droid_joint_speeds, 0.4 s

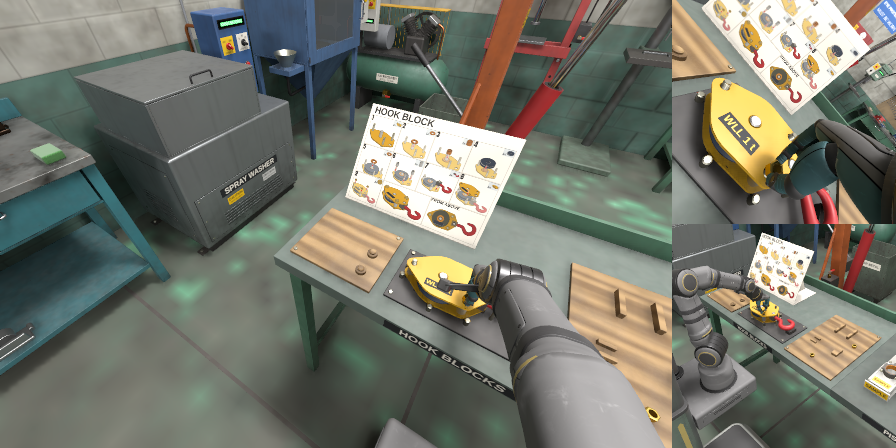R joints 50 -17 68 128 16 23 5, 428 138 71, 0 1 -100, 100 7 0, 7, tips 12 25 104, 13 52 105, 5 38 53. Torso joints 483. Base. Camera 10 202 589, 61 38 -70, 53 -85 0

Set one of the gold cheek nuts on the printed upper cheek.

[0.81, -1.30, 0.45, -0.76, 0.31, 1.45, 1.90, 1.00, 0.006, -0.001, -0.001, 0.000, 0.000, 0.000, 0.000, 0.000, 0.000, 0.000, 0.000, 0.000, 0.000]
